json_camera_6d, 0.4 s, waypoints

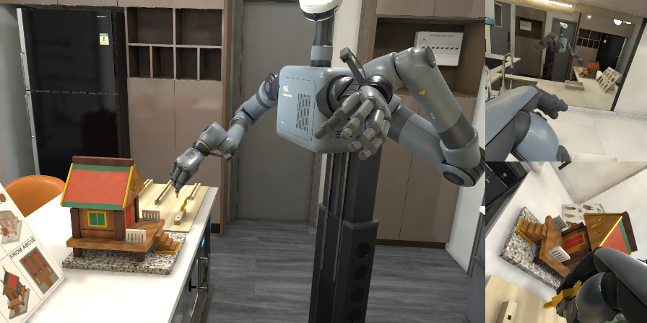R -217 85 1304, -45 85 27, -41 7 -91, 0, tips 16 40 122, 25 60 125, 6 45 121, -13 42 57. L 163 -46 676, -73 68 -8, -23 -14 96, 96, tips 17 13 122, 29 -106 123, 6 -107 125, -18 -107 121. Base. Camera 1493, 3 -96 -27
{"right": {"position": [-0.217, 0.085, 1.304], "rotation": [0.793, 0.519, -0.318, -0.409, 0.067, -0.910], "gripper": 0.000, "thumb": [0.016, 0.040, 0.122], "index": [0.025, 0.060, 0.125], "middle": [0.006, 0.045, 0.121], "ring": [-0.013, 0.042, 0.057]}, "left": {"position": [0.163, -0.046, 0.676], "rotation": [-0.641, -0.722, -0.261, -0.233, -0.142, 0.962], "gripper": 0.096, "thumb": [0.017, 0.013, 0.122], "index": [0.029, -0.106, 0.123], "middle": [0.006, -0.107, 0.125], "ring": [-0.018, -0.107, 0.121]}, "base": [0.000, 0.000, 0.000]}

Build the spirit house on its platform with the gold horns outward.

{"right": {"position": [-0.261, -0.011, 1.181], "rotation": [0.799, 0.504, -0.330, -0.412, 0.057, -0.910], "gripper": 0.000, "thumb": [0.021, 0.069, 0.108], "index": [0.023, 0.038, 0.115], "middle": [0.006, 0.036, 0.115], "ring": [-0.013, 0.042, 0.057]}, "left": {"position": [0.163, -0.045, 0.676], "rotation": [-0.641, -0.721, -0.261, -0.232, -0.142, 0.962], "gripper": 0.096, "thumb": [0.017, 0.013, 0.122], "index": [0.029, -0.106, 0.124], "middle": [0.006, -0.107, 0.125], "ring": [-0.018, -0.107, 0.121]}, "base": [0.000, 0.000, 0.000]}
